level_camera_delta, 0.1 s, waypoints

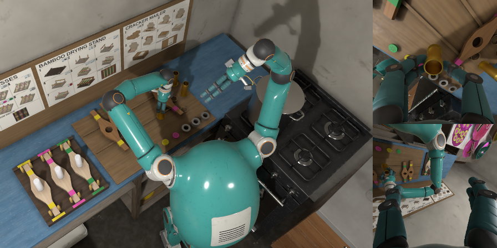R 218 964 782, -63 75 -21, -34 -51 -79, 126, tips 0 -75 146, 12 74 147, -12 74 147. L 72 1435 1034, 0 100 0, 22 0 98, 27, tips 0 22 145, 12 -23 146, -12 -22 146. Base. Camera 1600, 11 83 54, 99 -13 0

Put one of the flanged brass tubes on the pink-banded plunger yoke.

R500500500500500500500i500500500m500500500 L459492467499502501485t500485495i500512496m500512496 B500500500
